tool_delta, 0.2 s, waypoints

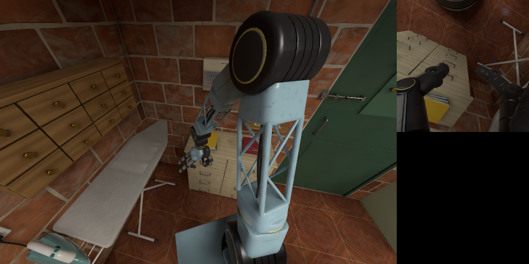R 10 705 499, 0 100 0, -98 0 -17, 49, tips 0 -37 176, 30 125 157, 0 35 178, -30 125 157. Base. Head -15 41. Camera 1765, 0 65 76, 100 0 0

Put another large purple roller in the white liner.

R501499500500500501499t500500500i500501500m500499500r500500500 B510501564 E502500
